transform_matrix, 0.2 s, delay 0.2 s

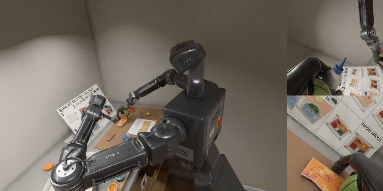R 638 -146 22, 0 0 -100, 96 28 0, 59, tips 15 10 124, 24 85 126, 7 84 125, -10 40 66, -21 39 60. L 519 133 304, 71 -24 -66, -23 81 -54, 5, tips 14 -34 124, 20 -55 125, 4 -52 124, -13 -52 121, -27 -61 109. Base. Camera -222 634 769, 57 -69 -44, -80 -60 -9
right matrix: -0.281 0.960 0.003 0.638 0.960 0.281 -0.001 -0.146 -0.002 0.003 -1.000 0.022; gripper: 0.059; thumb: 0.015 0.010 0.124; index: 0.024 0.085 0.126; middle: 0.007 0.084 0.125; ring: -0.010 0.040 0.066; little: -0.021 0.039 0.060
left matrix: -0.663 -0.229 0.713 0.519 -0.536 0.810 -0.238 0.133 -0.523 -0.540 -0.660 0.304; gripper: 0.005; thumb: 0.014 -0.034 0.124; index: 0.020 -0.055 0.125; middle: 0.004 -0.052 0.124; ring: -0.013 -0.052 0.121; little: -0.027 -0.061 0.109
base: 0.000 0.000 0.000

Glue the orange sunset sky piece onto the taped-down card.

right matrix: -0.281 0.960 0.003 0.638 0.960 0.281 -0.001 -0.147 -0.002 0.003 -1.000 0.022; gripper: 0.046; thumb: 0.015 0.017 0.124; index: 0.024 0.077 0.126; middle: 0.007 0.076 0.125; little: -0.022 0.039 0.060
left gripper: 0.000; thumb: 0.014 -0.041 0.122; index: 0.021 -0.051 0.123; ring: -0.012 -0.051 0.120; little: -0.026 -0.059 0.109
